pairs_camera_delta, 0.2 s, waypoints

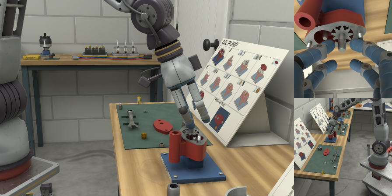R 114 44 698, 40 89 21, 7 -26 96, 21, tips 18 -19 147, 18 18 146, -18 18 147, -18 -18 146. Camera 343, 2 -96 -26

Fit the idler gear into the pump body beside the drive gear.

position x=+1 y=-15 z=+0 rotation rx=+0.0 ry=+0.5 rz=+0.1 grip=+13 thumb thumb_x=+0 thumb_y=-8 thumb_z=+0 index index_x=+0 index_y=+8 index_z=+0 middle middle_x=+0 middle_y=+9 middle_z=+0 ring ring_x=+0 ring_y=-9 ring_z=+0
